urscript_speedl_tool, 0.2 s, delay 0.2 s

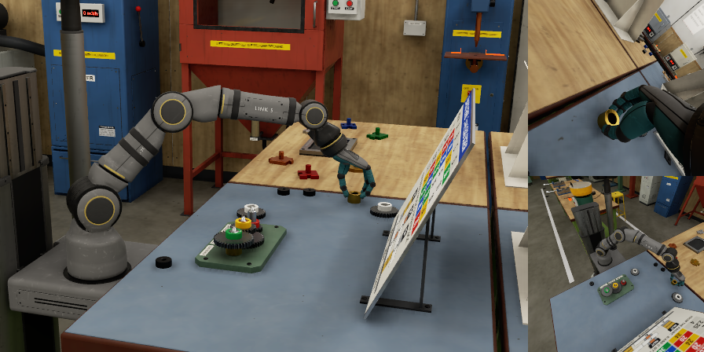R 219 536 1642, 0 100 0, 100 0 -1, 24, tips 13 22 104, 20 59 105, 5 58 104. Base. Camera 558, 0 29 96, 100 -1 0

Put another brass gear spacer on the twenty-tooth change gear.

speedl(in_tool([-0.058, -0.057, -0.129, -0.03, 0.05, 0.09]), a=5)
rq_move(227)
set_thumb([0.000, 0.000, 0.000])
set_index([0.000, 0.000, 0.000])
set_middle([0.000, 0.000, 0.000])
set_base([0.000, 0.000, 0.00])
